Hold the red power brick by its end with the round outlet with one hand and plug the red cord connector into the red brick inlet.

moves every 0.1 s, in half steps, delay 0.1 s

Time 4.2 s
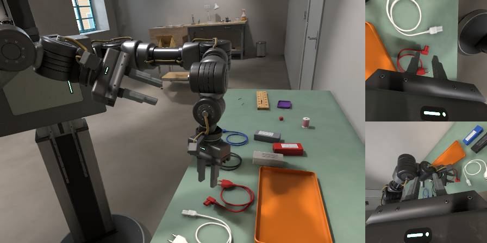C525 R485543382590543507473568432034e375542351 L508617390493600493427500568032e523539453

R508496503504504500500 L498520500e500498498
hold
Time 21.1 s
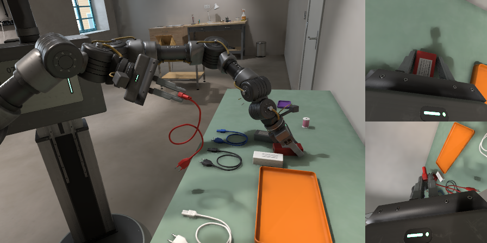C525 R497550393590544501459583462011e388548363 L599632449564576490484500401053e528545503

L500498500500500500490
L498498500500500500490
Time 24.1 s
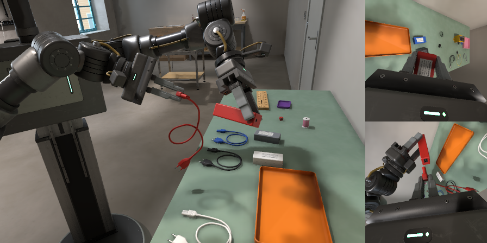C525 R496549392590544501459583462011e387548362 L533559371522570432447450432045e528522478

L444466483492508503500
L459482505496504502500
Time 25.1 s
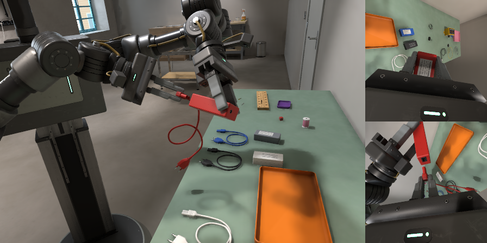C525 R496549392590544501459583462011e387548362 L520552368516566427444445438045e527519475

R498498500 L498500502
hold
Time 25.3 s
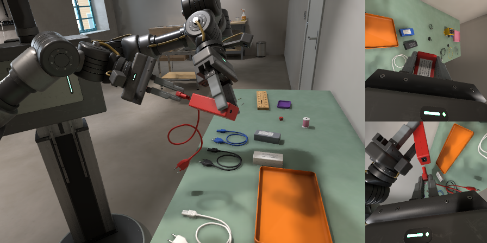C525 R496549392590544501459583462011e387548362 L521552368516566427444445438045e527519475

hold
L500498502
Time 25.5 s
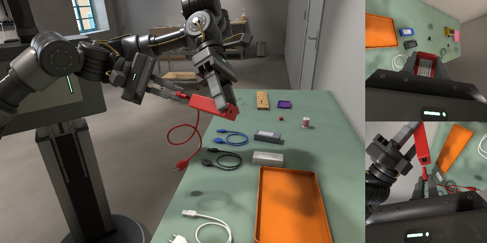C525 R496549392590544501459583462011e387548362 L520552368516566427444445438045e527520475

hold
hold
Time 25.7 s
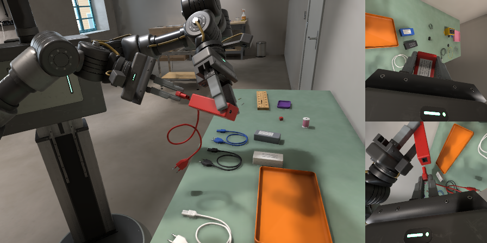C525 R496549392590544501459583462011e387548362 L520552368516566427444445438045e527520475

hold
R505502493498500498500
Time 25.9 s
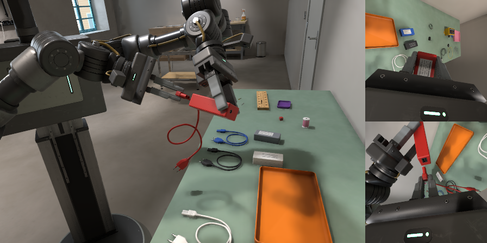C525 R496549392590544501459583462011e387548362 L521552368516566427444445438045e527520475

R512506487498500496500
R512508485499500494500
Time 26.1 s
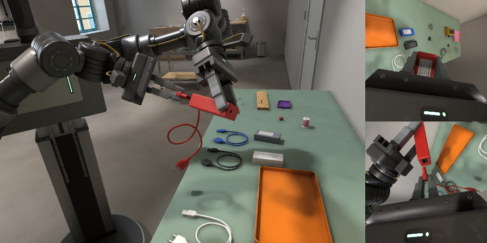C525 R497550391590544501460583461011e387548362 L520552368516566427444445438045e527520475

R509506489
R505502491498500498500
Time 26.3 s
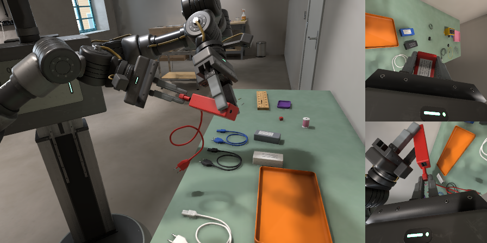C525 R498550390591542501461584461011e386549362 L521552368516566427444445438045e527520475

R505500495
R505500495
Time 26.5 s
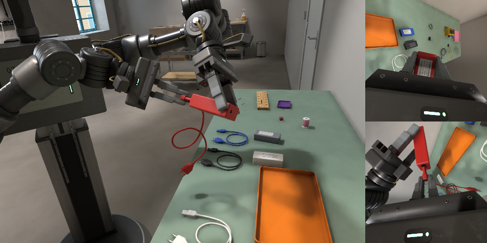C525 R499551389591541500462584461011e386550361 L521552368516566427444445438045e527520475

R507500495
R507498493
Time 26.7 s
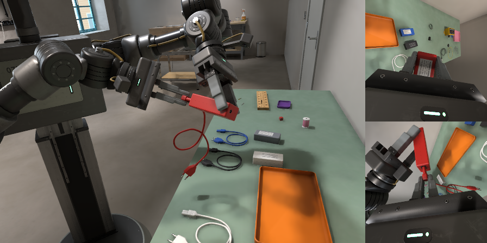C525 R499551388591542500462584461011e386550361 L521552368516566427444445438045e527520475

R507498493
hold
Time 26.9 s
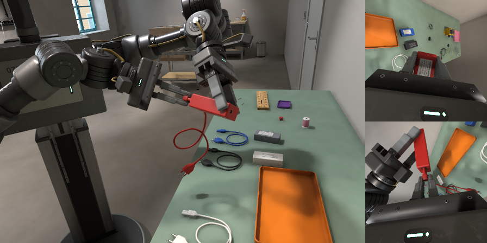C525 R500551388591542501462584461011e386550362 L521552368516566427444445438045e527520475

hold
hold
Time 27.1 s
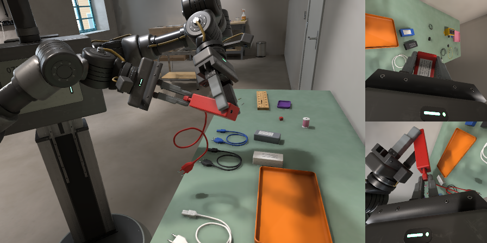C525 R500551388591542501462584461011e387549362 L521552368516566426444445438045e527520475

R500500496 L496498502
R505500495
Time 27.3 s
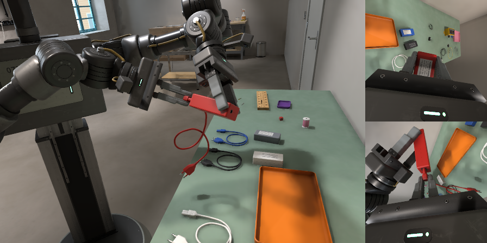C525 R500551388591542501462584461011e387549362 L521552368516566427444445438045e527520475

R507500491
R509500489
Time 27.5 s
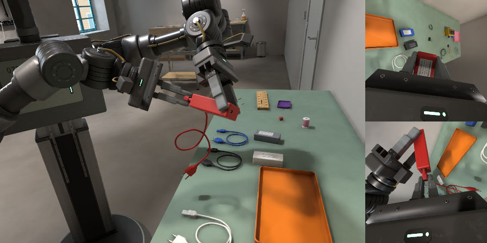C525 R501551387591542501462584461011e386549362 L521552368516566426444445438045e527520475

R511500489
R511500489
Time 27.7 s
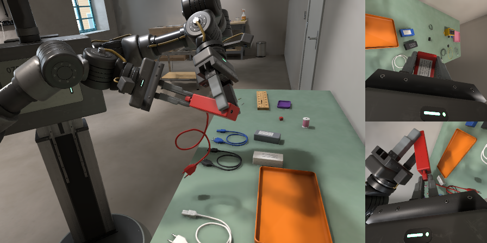C525 R502551386591542501462584461011e387549362 L521552368516566426444445438045e527520475

R512500487
R514498486500502498500
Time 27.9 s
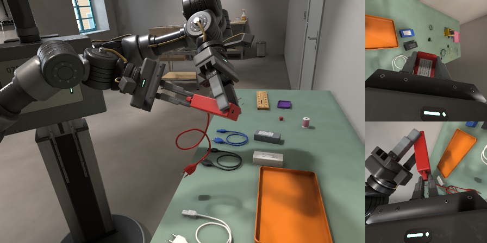C525 R502551386591542501462584460011e387549362 L521552367517566426444445438045e527520475

R514500484 L489498505502502502500
R516500482
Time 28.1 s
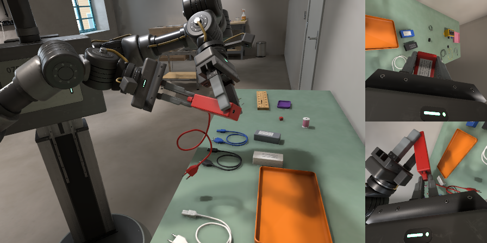C525 R503551386591542501462584460011e387548362 L522552367517565426444445438045e527520475

R516500482
R517500480
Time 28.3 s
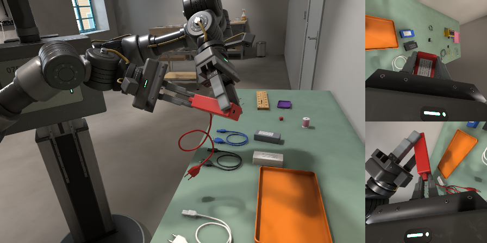C525 R504551385591542502462584460011e387548362 L522552367517565426444445438045e527520475

R498500500500500500500 L498498500500500500500
R496498502500502498500 L496498502
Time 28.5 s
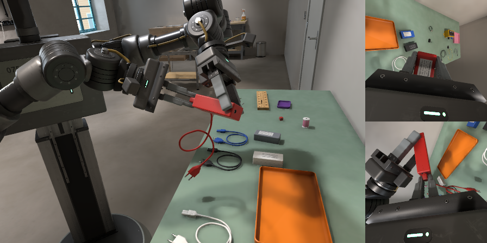C525 R504551385591542502462584460011e387548362 L523552367517565426444445438045e527520475

R498498502500502498500
hold
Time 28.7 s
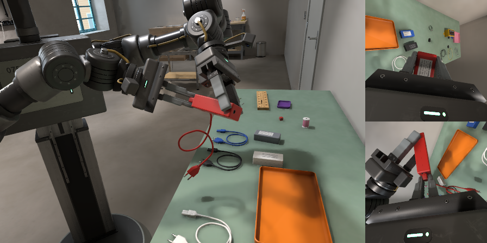C525 R504551385591541502463584460011e387548362 L522552367517565426444445438045e527520475

hold
hold
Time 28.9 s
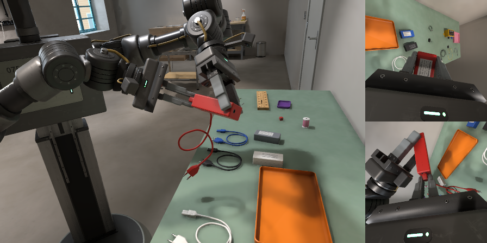C525 R504551385591542502462584460011e387548362 L522552367517565426444445438045e527520475

hold
R494498501500504498500
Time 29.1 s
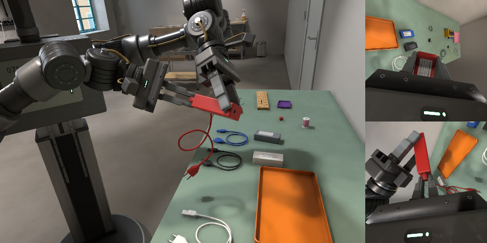C525 R504551385591542502462584461011e387548362 L522552367517565426444445438045e527520475

R491498505
hold
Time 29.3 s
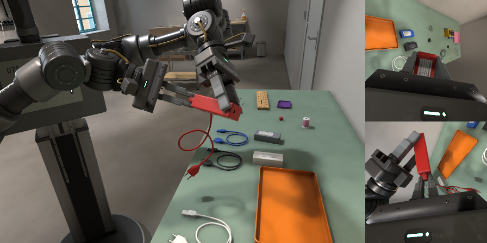C525 R503551385591541501462584461011e387549362 L522552367517566426444445438045e527520475

hold
hold
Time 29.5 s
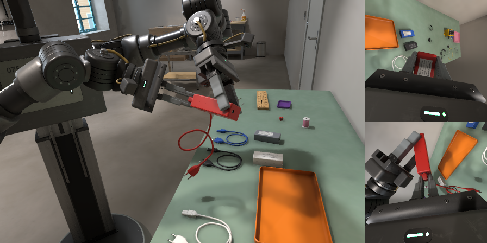C525 R503551385591541500462584461011e387549362 L522552367517566426444445438045e527520475

hold
hold
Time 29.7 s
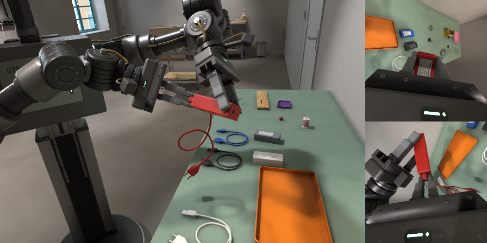C525 R503551385591541500462584461011e387549362 L522552367517566426444445438045e527520475

L504498500
R498500500
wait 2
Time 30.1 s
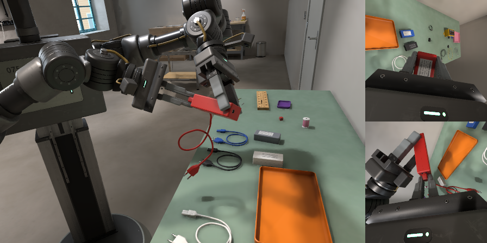C525 R503551385591541500462584461011e387549362 L522552367517565426444445438045e527520475

hold
R498498500500500500500
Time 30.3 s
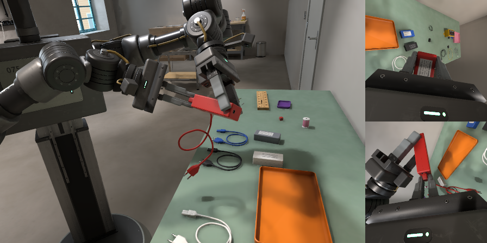C525 R503551385591541500463584461011e387549362 L522552367517565426444445438045e527520475

hold
hold
R498500502
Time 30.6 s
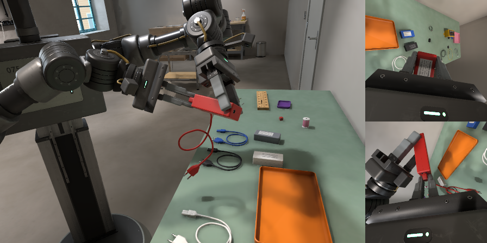C525 R504551385591541501463584461011e387549362 L522552367517565426444445438045e527520475

hold
R498498500
R498498500
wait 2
R498500500500500500523
hold
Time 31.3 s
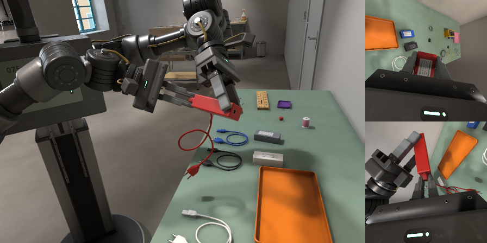C525 R504551385591541501463584461011e387549362 L522552367517565426444445438045e527520475

hold
hold
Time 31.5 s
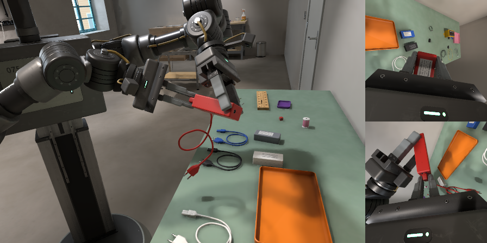C525 R504551385591541501462584461021e387549362 L522552367518565426444445438045e527520475

hold
hold
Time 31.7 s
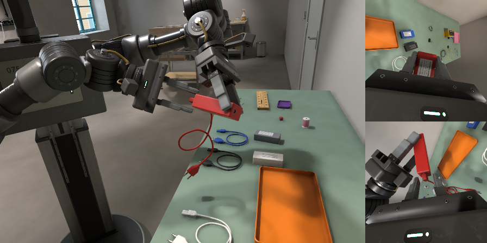C525 R504551385591541501462584461034e387549362 L522552367517565426444445438045e527520475

R494496501
R477490503
R459484503
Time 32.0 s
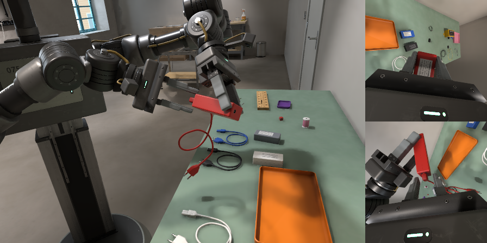C525 R503551385591541501462584461034e387549362 L522552367517565426444445438045e527520475

R444480499
R432478492 L498502502502500498500
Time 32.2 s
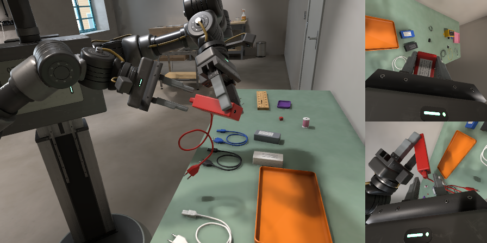C525 R500550385591541500462584461034e385549360 L522552367517565426444445438045e527520475

R424482481 L500518504505502495500
R423490473 L503536508509504489500
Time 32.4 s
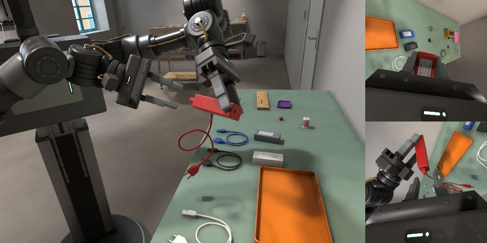C525 R493548385591541500463584461034e382549357 L522552367517565426444445438045e527520475

R431496472 L507556513514506486500
R442498477 L508568517517508480500
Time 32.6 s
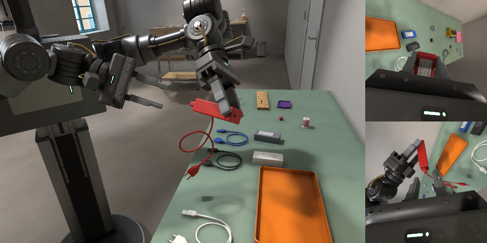C525 R485546382591541500463584461034e377550353 L523555368519567428441449437045e527521475

R458498483 L510586521521510476500
R473498489 L511596524521510474500
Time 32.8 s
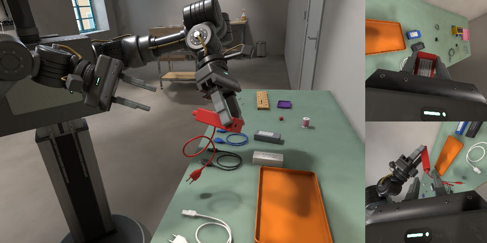C525 R480546380591541500463584461034e372550350 L523560369521569430438454436045e527523474

R487500494 L513604524521510474500
L513606524521508474500e501530488
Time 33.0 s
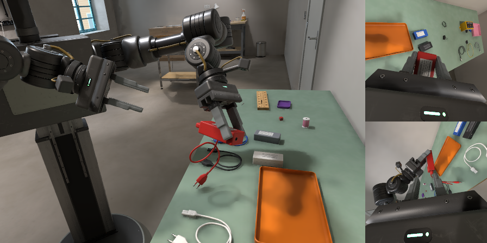C525 R476546378591541500463584461034e370551348 L525572372526572436431468436045e528525473

L511606524521508476500e500528484
L510602521519508478500e500534482
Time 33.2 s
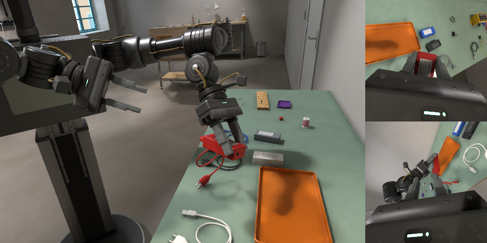C525 R475546378591541501463584461034e369551348 L526583374530574440426479436045e528529472

L508606519516508482500e499544488
L508606517512506487500e501548494
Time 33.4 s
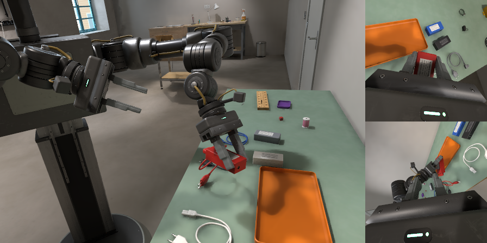C525 R476546378591541501462584461034e369551348 L527594376535576445423489437045e528532470

L508606515507502491500e500550496
L506602515505502495500e496550500
